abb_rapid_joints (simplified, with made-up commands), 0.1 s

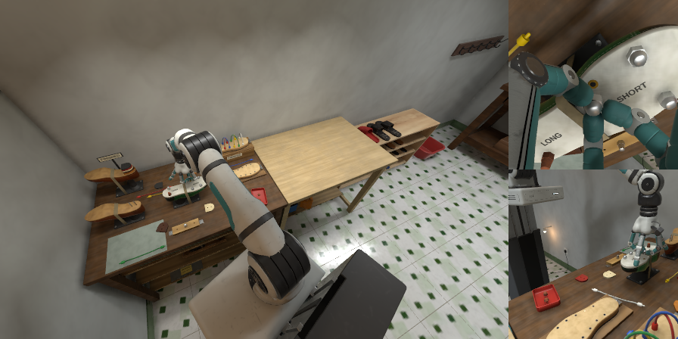R joints 5 67 59 0 53 -163, 748 -55 138, 0 0 -100, -93 37 0, 13, tips 0 -14 132, 97 -32 141, 9 12 132, -8 12 132, -100 -32 140. Torso joints 834. Base. Camera 2 133 978, 49 -45 -75, -68 -74 0
MoveAbsJ [4.6,67.3,59.4,0.1,53.2,-163.0], v10, fine, tool0;
g_MoveTo 13.2;
Set_thumb [0.0,-14.1,131.8];
Set_index [97.0,-31.8,140.6];
Set_middle [9.1,12.1,131.8];
Set_ring [-8.5,11.8,131.8];
Set_little [-100.4,-32.4,139.6];
Set_torso [833.7];
Set_base [0.0,0.0,0.0];

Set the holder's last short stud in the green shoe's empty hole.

MoveAbsJ [4.6,69.3,57.9,0.1,52.7,-162.9], v150, fine, tool0;
g_MoveTo 9.7;
Set_thumb [0.0,-12.1,130.6];
Set_index [97.0,-31.9,140.6];
Set_middle [8.0,10.9,131.1];
Set_ring [-8.1,10.9,131.1];
Set_little [-104.9,-33.8,135.9];
